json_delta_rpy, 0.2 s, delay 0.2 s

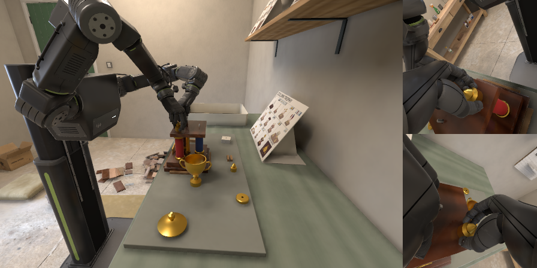R 434 -36 196, 0 1 -100, 75 -67 0, 22, tips 10 22 105, 21 56 105, 5 57 106, -8 34 48, -18 34 43. L 435 76 195, 0 -1 -100, 52 85 0, 21, tips 14 -22 105, 21 -56 106, 5 -56 106, -8 -33 49, -18 -33 44. Base. Camera 567 -709 440, -6 93 -37, 100 6 0

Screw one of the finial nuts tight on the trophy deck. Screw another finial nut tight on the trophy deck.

{"right": {"position": {"x": -0.2, "y": 0.9, "z": -0.1}, "rotation": {"roll": 0.2, "pitch": 0.0, "yaw": 23.4}, "grip": 0.37, "thumb": {"thumb_x": 0.5, "thumb_y": -3.3, "thumb_z": -1.0}, "index": {"index_x": 0.1, "index_y": 2.6, "index_z": 0.0}, "middle": {"middle_x": 0.0, "middle_y": 3.2, "middle_z": -1.0}, "ring": {"ring_x": -0.5, "ring_y": 0.4, "ring_z": 2.5}, "little": {"little_x": 0.7, "little_y": -0.5, "little_z": 2.1}}, "left": {"position": {"x": 0.7, "y": -0.2, "z": -0.1}, "rotation": {"roll": 0.0, "pitch": 0.1, "yaw": 23.1}, "grip": 0.38, "thumb": {"thumb_x": -1.1, "thumb_y": 3.2, "thumb_z": 0.0}, "index": {"index_x": -1.0, "index_y": -3.8, "index_z": 0.0}, "middle": {"middle_x": 0.0, "middle_y": -1.9, "middle_z": -0.1}, "ring": {"ring_x": 0.1, "ring_y": -0.5, "ring_z": 3.5}, "little": {"little_x": -0.3, "little_y": -0.5, "little_z": 1.4}}}
